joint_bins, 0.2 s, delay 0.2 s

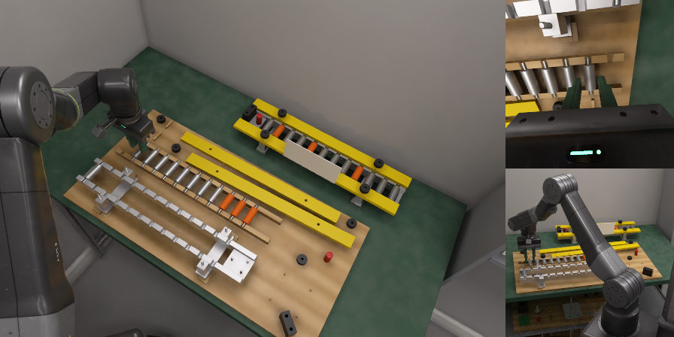R joints 12 55 69 0 57 36, 631 -186 53, 0 0 -100, 74 67 0, 26. Torso joints 445. Base. Camera -32 -258 905, 51 -21 -84, -28 -96 6

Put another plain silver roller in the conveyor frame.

128 130 128 128 126 128 61 128 128 128 128
